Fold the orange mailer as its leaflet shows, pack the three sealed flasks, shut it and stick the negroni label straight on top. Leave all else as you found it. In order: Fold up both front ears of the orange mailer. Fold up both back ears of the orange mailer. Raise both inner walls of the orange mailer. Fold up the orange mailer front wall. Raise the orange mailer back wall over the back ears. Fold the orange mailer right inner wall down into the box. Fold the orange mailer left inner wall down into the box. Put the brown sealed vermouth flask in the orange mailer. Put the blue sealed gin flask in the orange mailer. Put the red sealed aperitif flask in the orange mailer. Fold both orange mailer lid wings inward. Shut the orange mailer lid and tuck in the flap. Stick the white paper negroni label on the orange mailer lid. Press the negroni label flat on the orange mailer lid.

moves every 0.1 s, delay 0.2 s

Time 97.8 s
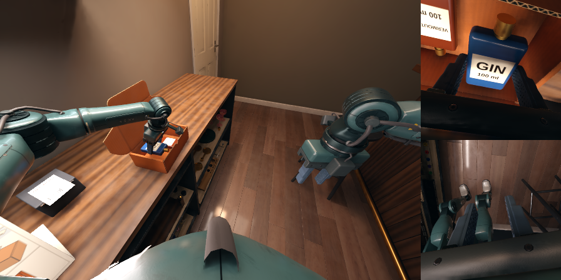C541 R565585304500600500600500495040e628531261 L436617363464593509473499404064e406549305 E503542

L499513500
L500506499
hold
hold
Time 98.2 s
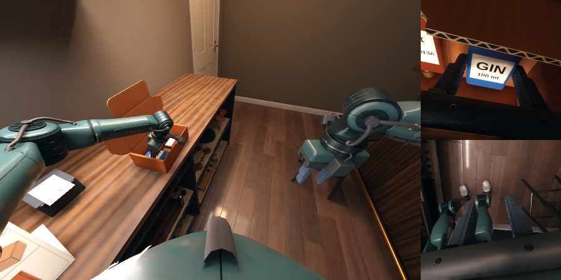C541 R565585304500600500600500495040e628531261 L436625363464593510473500404064e407552305 E503542

L499503499500500500515
hold
hold
hold
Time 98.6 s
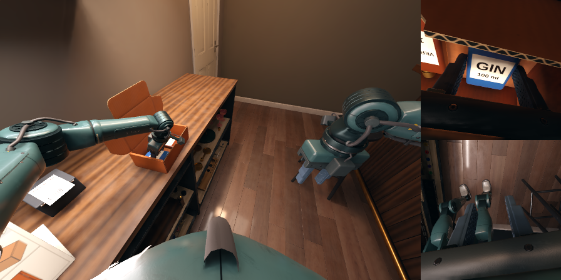C541 R565585304500600500600500495040e628531261 L436626363464593510473500404073e407552305 E503542

L500496500
L500477500
L500456500
L500448497500499500500
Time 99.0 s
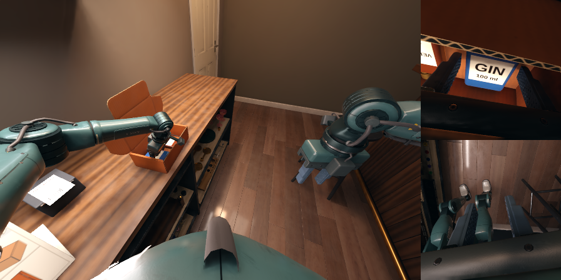C541 R565585304500600500600500495040e628531261 L436624363464593510473499404079e406550305 E503542

L499450492501497499509
L495461477502493498500
L492473460503488498500
L491481451504485497500
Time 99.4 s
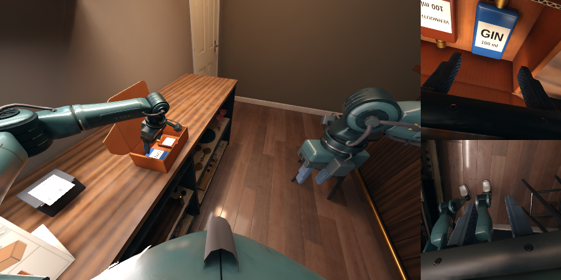C541 R565585304500600500600500495040e628531261 L436603360465593510477502403087e400541302 E503542

L491484448505483497500e469493475
L490486448505483497500e471494472
L490486448504483497500e474496472
L489486449504483496500e474496469
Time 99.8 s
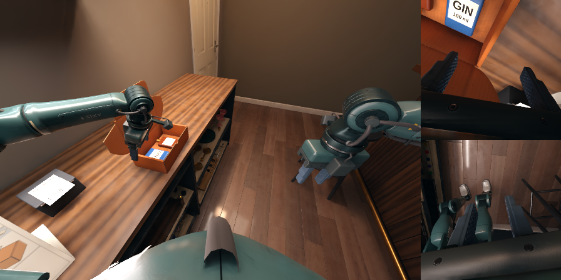C541 R565585304500600500600500495040e628531261 L432594339467594509499510400088e386538290 E503542

L485486451504481496500
L474487459505477495500
L462490470506473495500
L453494487506472495500
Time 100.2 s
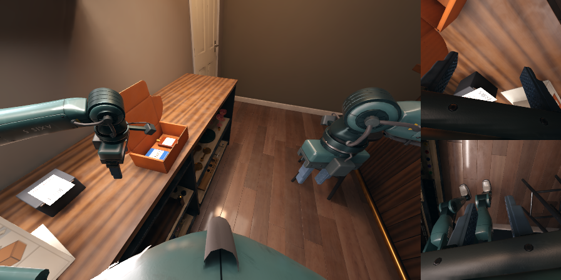C541 R565585304500600500600500495040e628531261 L426587318470595508526517405088e374537275 E503542

L449497502506473495500
L448498510505475496500
L448499512505476496500
L448499511505475496500
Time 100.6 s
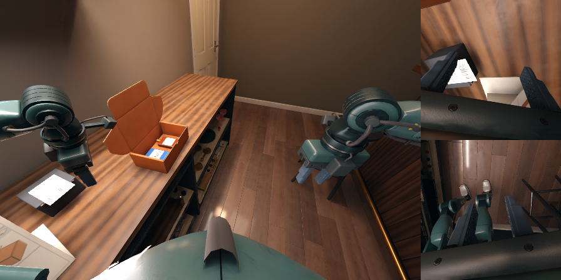C541 R565585304500600500600500495040e628531261 L405585314475597506564522426088e367538255 E503542

L447499508506474496500
L448499501506473496500
L449499492505471496500
L451499481504470496500
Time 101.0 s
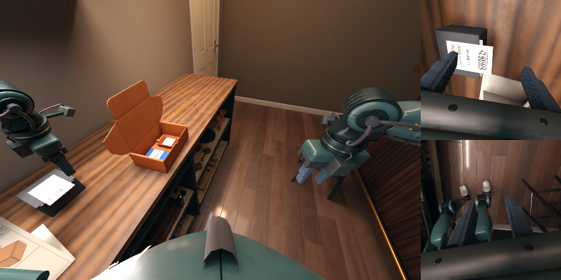C541 R565585304500600500600500495040e628531261 L379584317480598505590521463088e365538244 E503542

L454499473504471496500e500503467
Re501502500 L458500468504471496500e501505466
L459500466503471497500
L460500465503471497500
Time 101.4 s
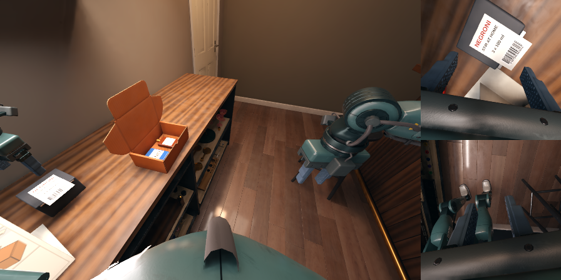C541 R565585304500600500600500495040e628531261 L361584308484599503599516502088e365538230 E503542

L460500464502471496500
L460499465502472496500
L460500465503472496500e505505481
L460500465503471497500e504505485
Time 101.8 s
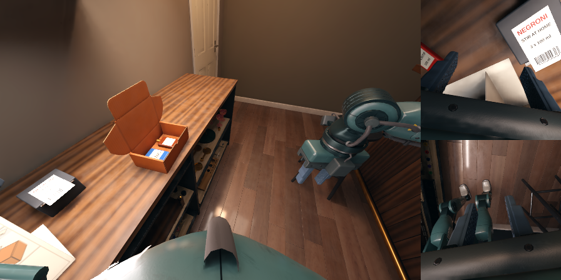C541 R565586304500600500600500495040e628532261 L343584292489599500589510545088e367540218 E503542

L461500464502471497500e504502487
L462501462502471497500e503502490
L463503461501471497500
L464504460501472497500
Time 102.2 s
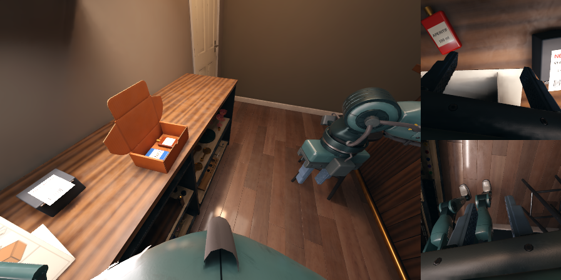C541 R565585304500600500600500495040e628532261 L326584276494600501561503579088e369541212 E503542

L466504461500473497500
L473504467500477497500
L481504476500483498500
L490502487499491500500
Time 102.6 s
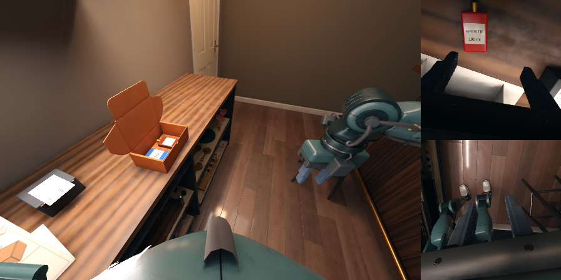C541 R565585304500600500600500495040e628532261 L310586257500600501519499598088e369541211 E503542

Le500504501
hold
L500500501500501500500
hold
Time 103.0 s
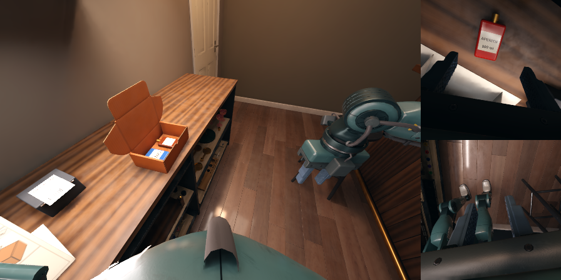C541 R565585304500600500600500495040e628532261 L307587254500600500511500599088e369541212 E503542

hold
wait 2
L500500501
hold
hold
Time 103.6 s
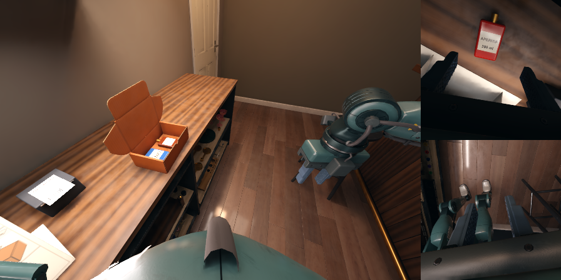C541 R565585304500600500600500495040e628532261 L307587254500600500512500599088e369541212 E503542

hold
Le500495499
Re500500500 Le500486498
Re500500500 L500500500e501481498
Le501481499
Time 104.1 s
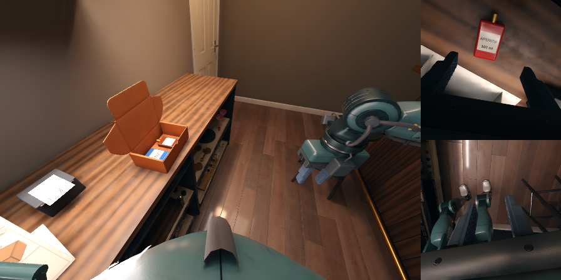C541 R565585304500600500600500495040e628532261 L307587254500600500512500599088e369539211 E503542

L500500501e501479501
Le501479502
Le502478503
Le502479504
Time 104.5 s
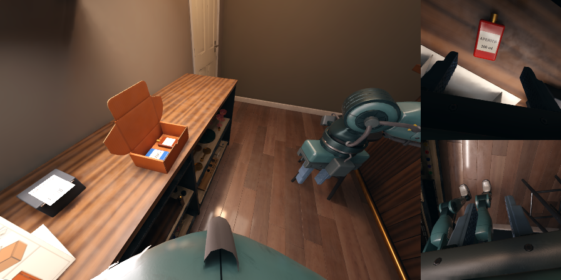C541 R565585304500600500600500495040e628532261 L307587254500600500512500599088e369530212 E503542

L501500500e501481506
Le502480507
L500500501e502480509
Le502482510
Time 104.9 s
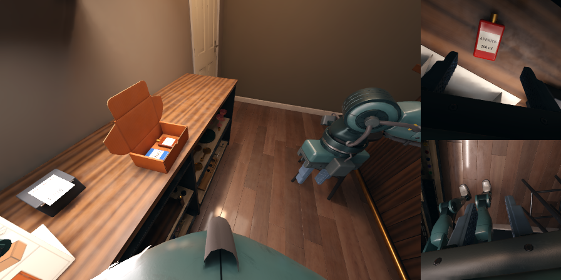C541 R565585304500600500600500495040e628532261 L307587254500600500511500599088e370520214 E503542

Le502483511
L500500500e502483512
Le502484513
Le502485515
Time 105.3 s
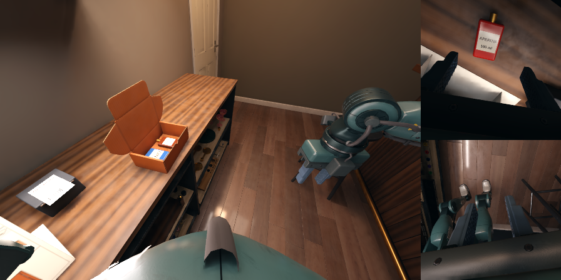C541 R565585304500600500600500495040e628532261 L307587254500600500511500599088e371513219 E503542

Le503486515
L500500500e503487516
L501501500e502489517
Re500496500 Le502490518
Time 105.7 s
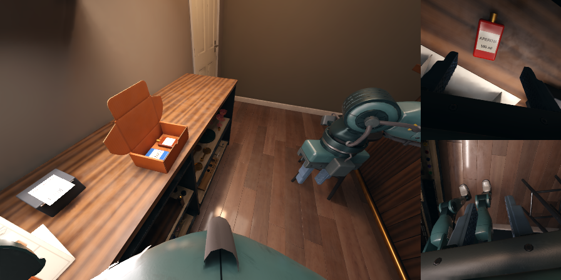C541 R565585304500600500600500495040e628532261 L307587254500600500511500599088e372506226 E503542

Le502491518
L500500500e502492518
Le502493519
Le502495517
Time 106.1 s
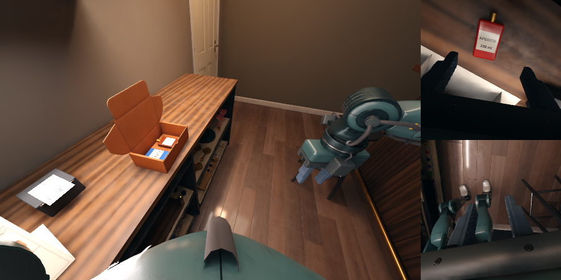C541 R565585304500600500600500495040e628531261 L307587254500600500511500599088e374502234 E503542

hold
hold
L500500500500500499500
hold
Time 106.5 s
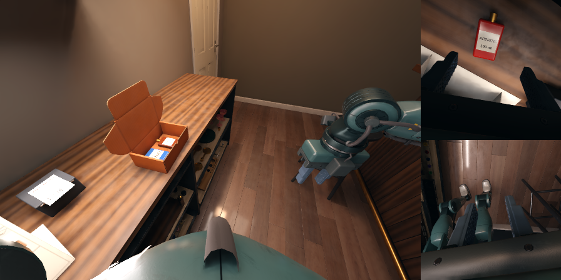C541 R565585304500600500600500495040e628531261 L307587254499600500512500599088e374501238 E503542

hold
L501521499
L501541498
L501549497500501500500
